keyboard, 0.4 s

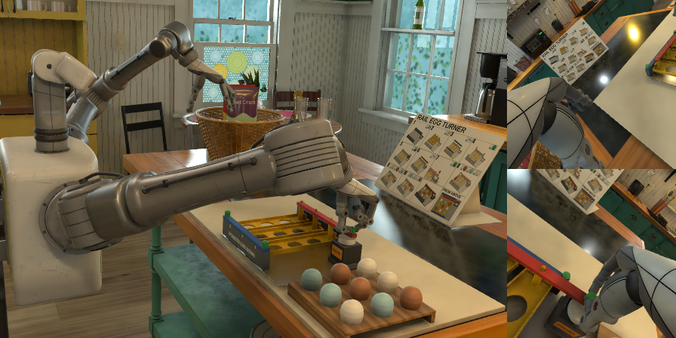R 248 462 1167, 1 100 0, 89 -1 45, 1, tips 18 39 121, 19 64 123, 7 49 68, -11 46 60. L -118 265 1613, 0 100 0, -99 0 -12, 104, tips 9 10 133, 25 -112 135, 6 -113 135, -11 -113 131. Base. Camera 561, 1 27 96, 100 -4 0

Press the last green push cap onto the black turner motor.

R> r10 w1 x1 thumb 0 1 -1
